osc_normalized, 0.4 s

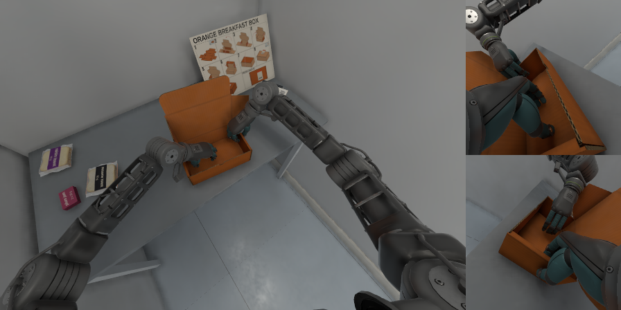R 586 -226 848, 6 -6 -100, -1 100 -6, 4, tips 16 37 123, 21 55 124, 4 57 123, -12 57 121. L 551 -53 829, 16 0 -99, -11 99 -1, 50, tips 15 -14 125, 21 -79 126, 4 -79 125, -12 -80 122. Base. Camera 218 -28 1434, 45 -20 -87, -41 -91 0

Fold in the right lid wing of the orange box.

[0.000, 0.000, 0.000, 0.000, 0.000, 0.000, 1.00, 0.000, 0.000, 0.000, 0.000, 0.000, 0.000, 0.000, 0.000, 0.000, 0.000, 0.000, 0.000, 0.000, 0.000, 0.000, 0.000, 0.000, 0.000, -0.05, 0.000, 0.000, 0.000, 0.000, 0.000, 0.000, 0.000, 0.000, 0.000, 0.000, 0.000, 0.000, 0.499, 0.091, -0.003]
